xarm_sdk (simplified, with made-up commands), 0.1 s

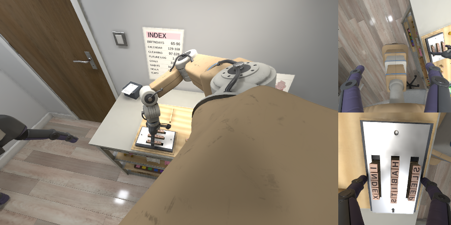R 297 -338 52, 0 0 -100, -34 94 -1, 115, tips 0 -67 146, 0 65 147. L 347 -2 409, 0 0 -100, 0 -100 0, 126, tips 0 75 146, 0 -74 147. Base. Head -60 50. Camera 54 -70 696, 32 -56 -77, -87 -50 0
right.set_servo_cartesian([297.1, -338.2, 51.7, -179.7, 0.0, -160.4])
right.set_gripper_position(778)
right.move_thumb(0.0, -66.9, 146.4)
right.move_index(0.0, 65.1, 147.2)
left.set_servo_cartesian([346.9, -1.7, 408.6, -179.9, 0.1, 0.0])
left.set_gripper_position(850)
left.move_thumb(0.0, 74.6, 146.0)
left.move_index(0.0, -74.0, 146.6)
base.move(0.0, 0.0, 0.0)
head.move(-60.0, 49.9)

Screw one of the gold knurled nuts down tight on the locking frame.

right.set_servo_cartesian([297.1, -337.4, 53.0, -179.7, 0.0, -160.4])
right.set_gripper_position(782)
right.move_thumb(0.0, -66.6, 146.4)
right.move_index(0.0, 65.9, 147.2)
left.set_servo_cartesian([347.0, -1.7, 408.6, -179.9, 0.1, 0.0])
base.move(-0.1, 0.0, 0.0)
head.move(-59.9, 49.9)
